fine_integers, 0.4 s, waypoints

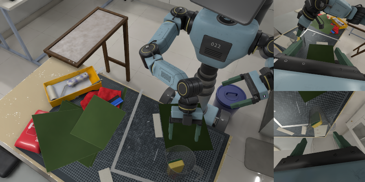R 599 52 980, 46 24 -85, -42 91 2, 90. L 388 140 1079, 48 -73 -49, -86 -49 -11, 110. Camera 1006 83 1762, -52 -31 -80, -51 86 0
59857,5207,98031,-5547,25460,1844,8971,38817,13992,107882,20313,-12708,12835,11000

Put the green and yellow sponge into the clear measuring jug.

done
